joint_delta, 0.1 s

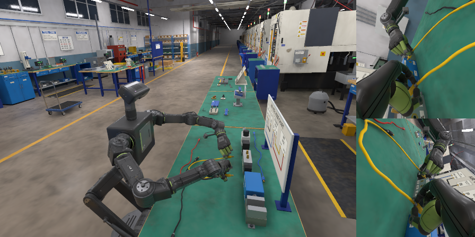R joints 73 45 -68 85 112 -51 -76, 587 -122 70, 47 25 -85, -9 97 24, 3, tips 17 33 106, 18 58 107, 6 45 63, -10 43 56, -22 42 51. L joints 75 36 -71 85 103 -45 -65, 590 44 72, 48 -26 -84, 9 97 -24, 2, tips 18 -34 106, 18 -58 108, 6 -45 63, -10 -43 56, -22 -42 51. Torso joints 341. Base. Camera 586 -1030 743, -24 90 -36, 97 24 -5

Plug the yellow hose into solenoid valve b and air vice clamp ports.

R493492502486499502488497t500505498i501494496m500499501r500500500l501499501 L492493502487501502487498t501494498i502507496m500500499r500501500l501501501 B500500500
